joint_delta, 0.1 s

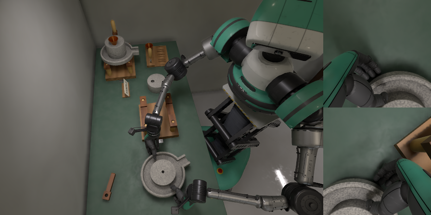R joints 57 21 -62 81 52 -83 141, 545 -4 48, 12 72 -69, 5 -70 -72, 42, tips 15 18 124, 21 75 126, 4 75 125, -12 76 122, -27 78 110. L joints 51 51 -58 94 65 -76 136, 531 199 49, 22 -70 -68, 5 -69 72, 42, tips 15 -18 124, 21 -75 125, 4 -75 125, -12 -76 122, -27 -78 109. Torso joints 259. Base. Camera 653 325 976, -24 -50 -83, -90 44 0

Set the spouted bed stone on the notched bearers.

R493489495483490515498494t500505499i500497500m500499500r500497499l500497500 L492488494490488512503493t500494500i500503500m500501500r500503500l500503500 B500500500
